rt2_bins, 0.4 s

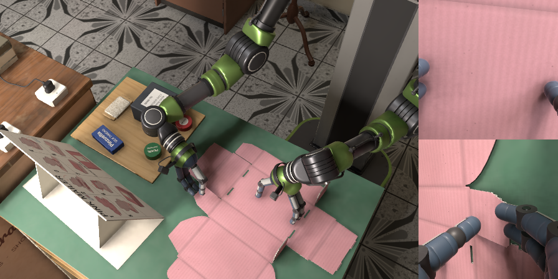R 656 -174 846, 20 57 -80, 6 -82 -57, 17, tips 0 -16 145, 12 15 147, -12 22 150. L 546 30 819, 27 2 -96, 1 -100 -2, 109, tips 0 62 145, 12 -62 147, -12 -66 145. Base. Camera 1061 254 1989, -41 -37 -83, -63 78 -4

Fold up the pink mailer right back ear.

0 128 152 150 120 128 126 235 128 128 128 128 128 128 128 124 126 128 128 128 128 128 128 38 128 128 128 128 128 128 128 128 128 128 128 128
